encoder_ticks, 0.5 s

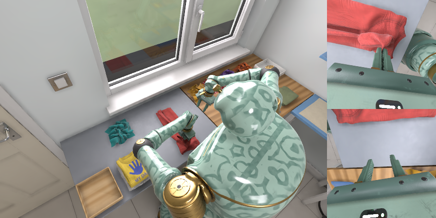R joints 67 76 -91 114 -120 73 108, 359 -345 134, 0 17 -99, 100 0 0, 44. L joints 62 -5 -97 89 -152 97 148, 295 -118 91, -2 -9 -100, -99 17 0, 3. Torso joints 385. Base. Camera 36 374 1049, 42 -45 -79, -69 -72 5
2813,2907,1016,3344,681,2875,3282,44,2755,1996,942,3060,323,3146,3730,3,385,0,0,2048

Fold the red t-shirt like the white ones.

2771,2835,1019,3380,599,2853,3455,31,2781,2050,960,3138,334,3161,3728,5,385,0,0,2048
